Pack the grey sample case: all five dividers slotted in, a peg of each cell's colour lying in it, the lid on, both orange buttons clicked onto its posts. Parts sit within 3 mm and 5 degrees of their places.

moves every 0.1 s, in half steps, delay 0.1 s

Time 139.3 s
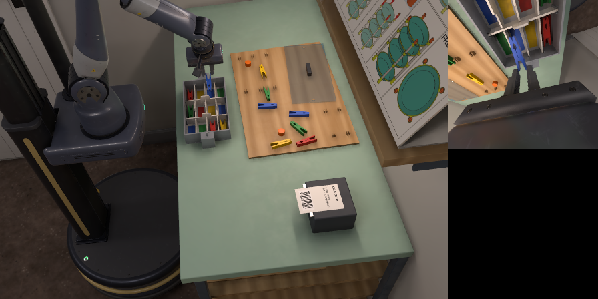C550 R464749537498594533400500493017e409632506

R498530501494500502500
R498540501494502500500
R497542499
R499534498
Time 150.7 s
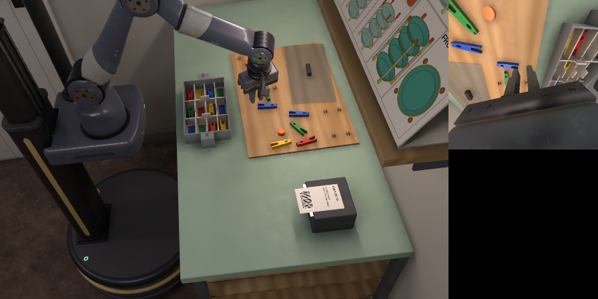C550 R506750501492599514410499456017e438648496

R594526466484476487500
R581538470487478488500
R548540480491486493500
R523536492496494495500
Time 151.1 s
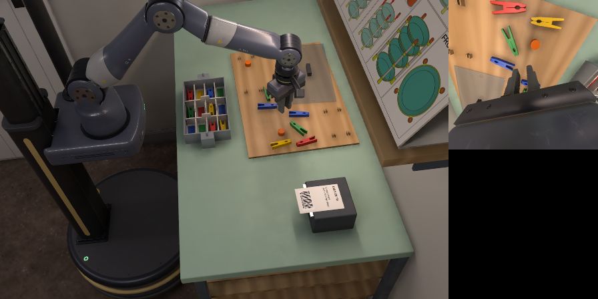C550 R527755493498600502420500440017e451660496

R504520499
hold
hold
hold
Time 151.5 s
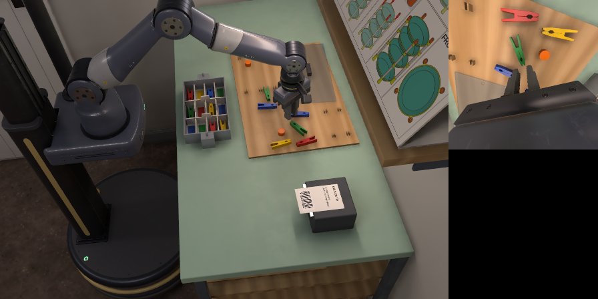C550 R530760492500600500422500437017e454664496

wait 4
R497506499
R496514500500498500500
R496524500
R497530499
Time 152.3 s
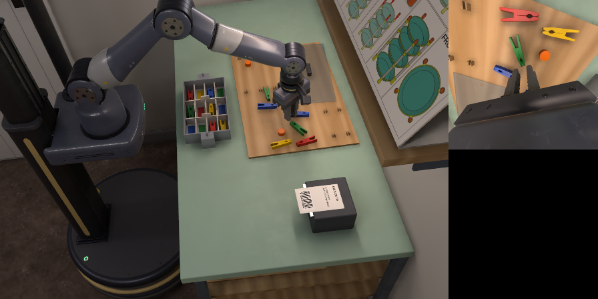C550 R529762492500600500422500437017e454664496

R500524500
R497516499
R497506499
hold
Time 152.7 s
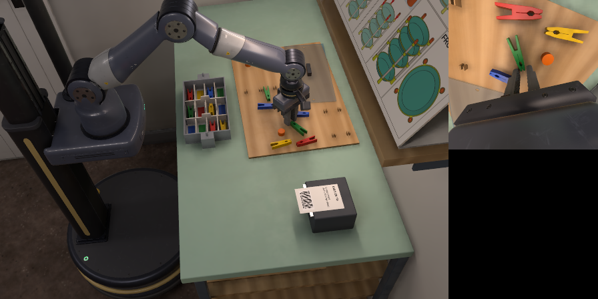C550 R529767492500600500422500437017e455667496

R500498500500500500497
hold
hold
R497498499500500500497
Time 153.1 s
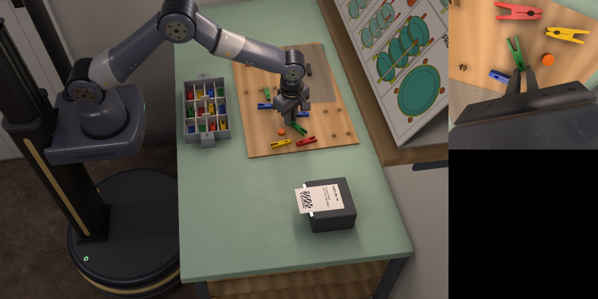C550 R529768492500600500422500437014e456667496

hold
R497498499500500500497
hold
hold
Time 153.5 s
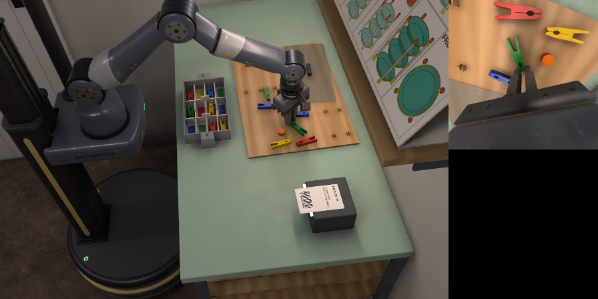C550 R529768492500600500422500437010e456667496

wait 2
R500486500
R496472501
R479452501503504501500
R458442501506510504500
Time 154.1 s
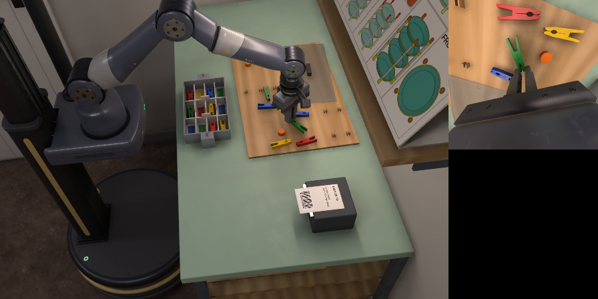C550 R529764492500600500422500437010e455665496

R432448501509516507500
R411466503512520509500
R401478502514524510500
R397484504516524509500
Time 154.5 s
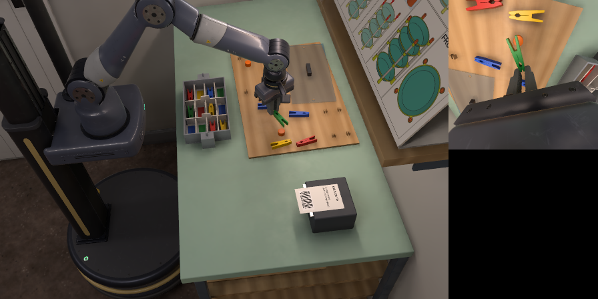C550 R513754493495600508415500448010e445654494

R398488506516524509500
R397488504516524509500
R399490503517524506500
R397490504517526506500
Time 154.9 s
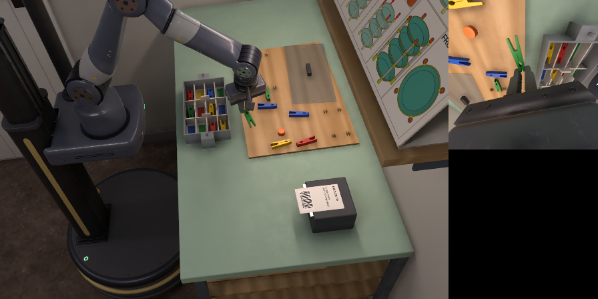C550 R491752494492597521407500464010e431643492

R398490506517526506500
R402490506517524505500
R410492503517522505500
R418496502516518503500
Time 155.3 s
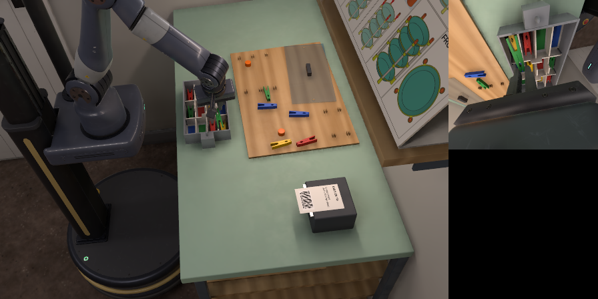C550 R472750495494594533402501481010e417635490

R443500502511512502500
R467502502505508502500
R485502499503504501500
hold
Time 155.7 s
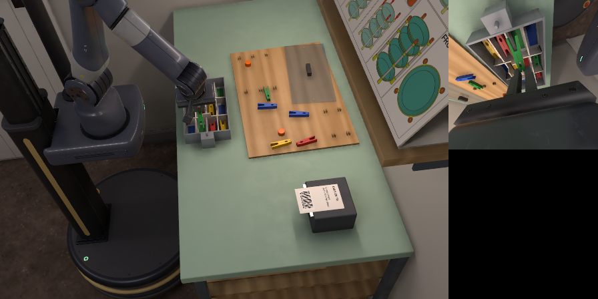C550 R458750496497591542400500492010e409632490

R500500500
hold
hold
hold
hold
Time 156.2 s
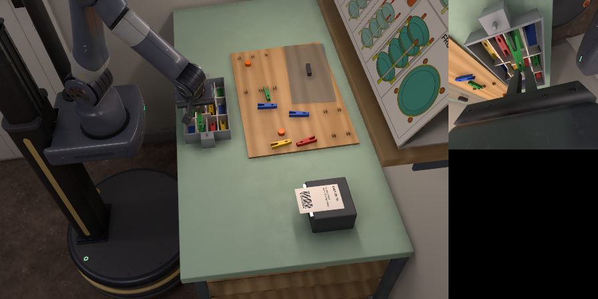C550 R458750496497591542400500492010e408632489

R501500497
hold
R500500500
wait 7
R497506499
R497516499499500503500
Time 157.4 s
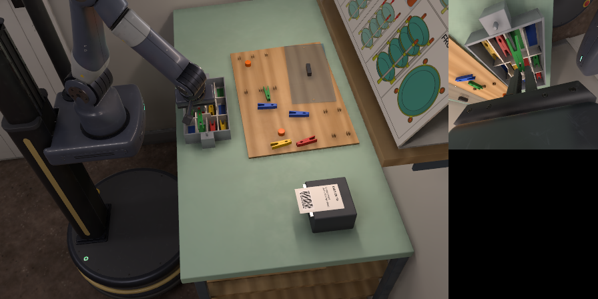C550 R458750496497591542400500492010e409632489

R497530499
R497538499
R497536499
R499530498
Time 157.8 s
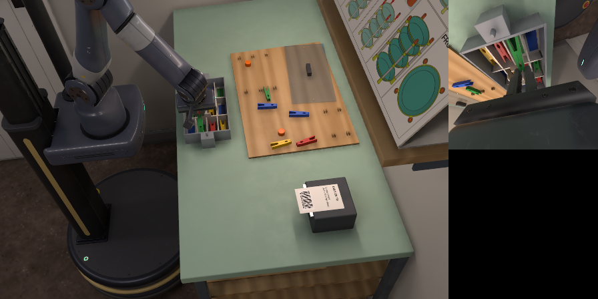C550 R458756496496591542400499492010e413634488

R500522500
R500516500500500500503
R499508498
hold
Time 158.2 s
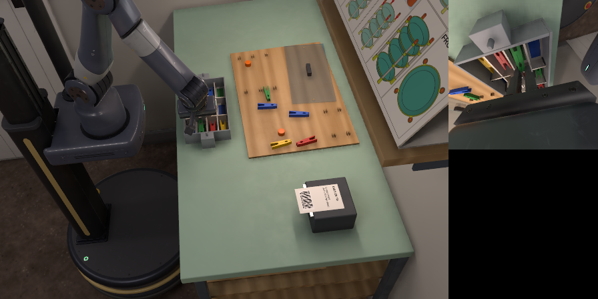C550 R458761496496591542400499492011e418636486

hold
hold
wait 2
R505488502500504500500
R517476505498512501500
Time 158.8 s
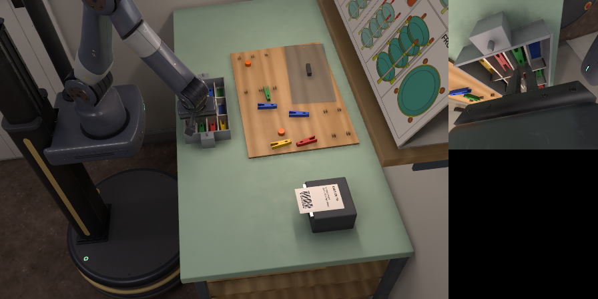C550 R458761496496591542400499492013e418636486

R538474510494528500500
R561476514487546500504
R576482517485556501500
R583488518486562503500
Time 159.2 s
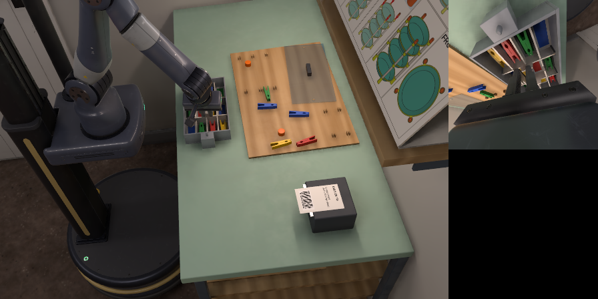C550 R464757497502592538400499508013e415634490

R585494518488564507500
R583498518486564507500
R581500517486564509500
R582500519489566510500
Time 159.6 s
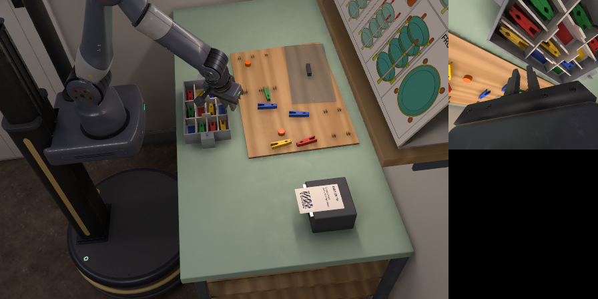C550 R484755501513597521417499556017e420636495

R579500518491566512500
R579500518491566512500
R577502519492564514500
R576506521495564515500
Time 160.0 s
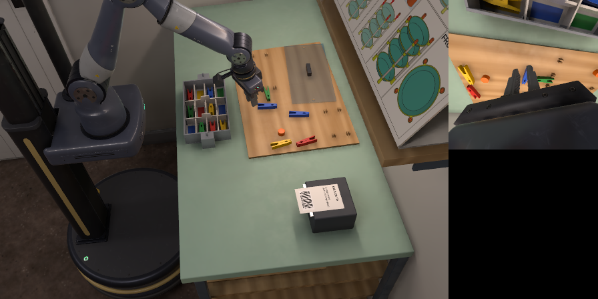C550 R502755505511599507454499589017e431642500

R571510521497560514500
R562514518499554513500
R543518512501538508500
R522520507501520504500
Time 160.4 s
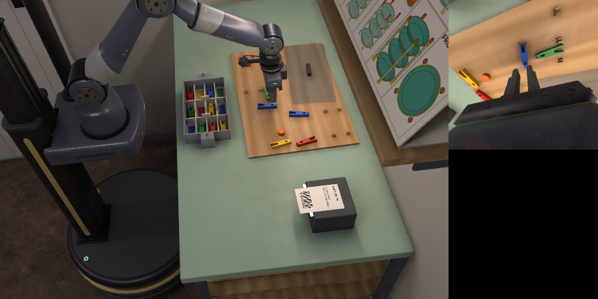C550 R518758510501600500497500600017e445654504

R507510502
R502502499500502500500
hold
R497500499
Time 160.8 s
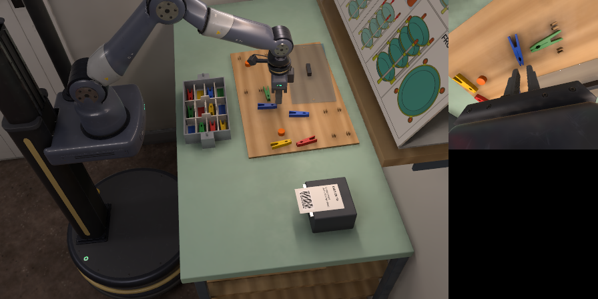C550 R522760511499600500507500600017e449658505

hold
R497506499
R499514498499500498500
R499524498
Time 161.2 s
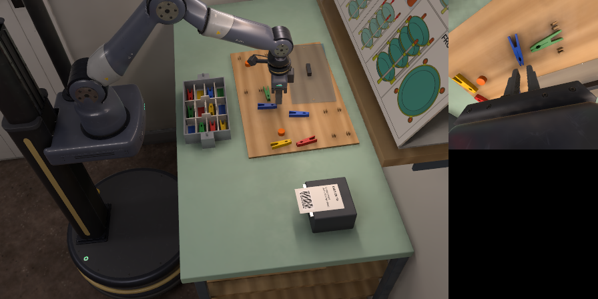C550 R522761511499600500506500600017e449659505

R499528498
R499524498
R499516498
R497506499
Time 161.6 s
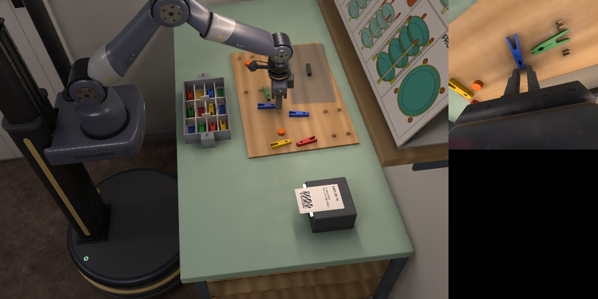C550 R522767511500600500506500600017e451661505

hold
hold
R500498500500500500497
hold
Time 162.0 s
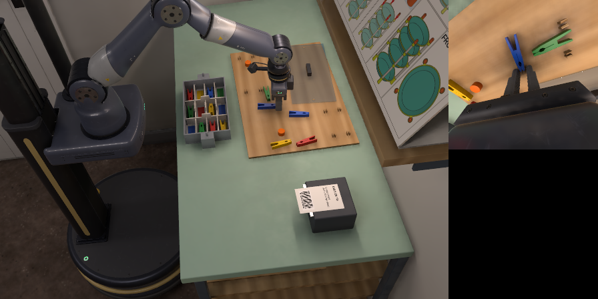C550 R522768510500600500506500600017e452661505

R497498499
R497498499502500499497
R497498499
R497498499500500500497
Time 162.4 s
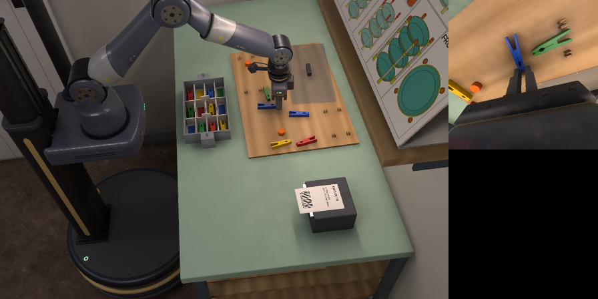C550 R522768511500600500506500600011e452661505

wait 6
R497498499
hold
hold
R497484499
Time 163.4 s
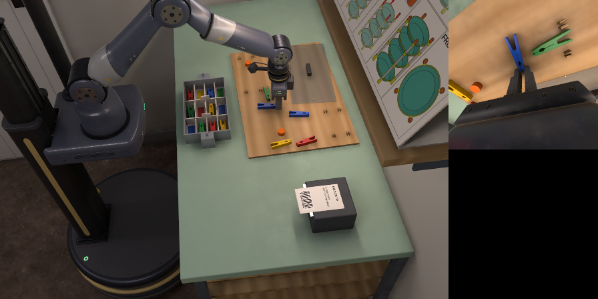C550 R522768511500600500507500600009e452661505

R493466498499502498500
R478450491500512496500
R458442484500524494500
R438450476498536490500
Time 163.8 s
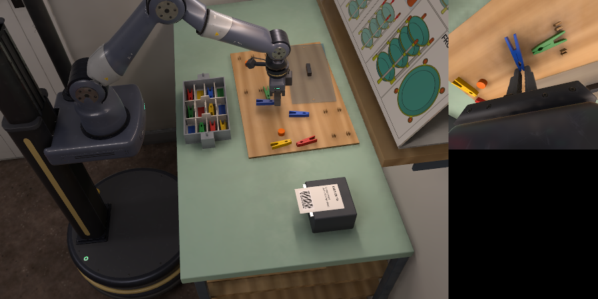C550 R520762510502600500510500599009e448657504

R425468470497544486500
R417480466495548487500
R417486465493548488500
R419488466493548488500
